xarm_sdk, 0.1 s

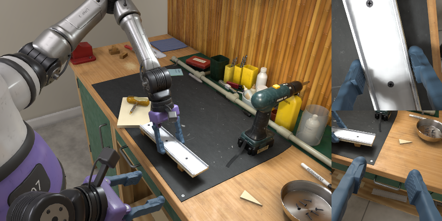R 431 9 1071, 44 77 -46, 81 -57 -17, 56. L 401 342 911, 27 -22 -94, -64 -77 0, 59. Camera 571 -353 1513, -22 81 -55, 97 26 0
right.set_servo_cartesian([430.8, 9.0, 1071.1, -160.3, -60.4, 37.7])
right.set_gripper_position(473)
left.set_servo_cartesian([400.9, 342.1, 911.2, -179.8, -20.1, -39.7])
left.set_gripper_position(504)

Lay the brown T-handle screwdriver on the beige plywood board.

right.set_servo_cartesian([430.6, 8.9, 1071.2, -160.4, -60.4, 37.7])
left.set_servo_cartesian([402.3, 362.4, 932.0, -179.8, -20.1, -40.5])
left.set_gripper_position(421)
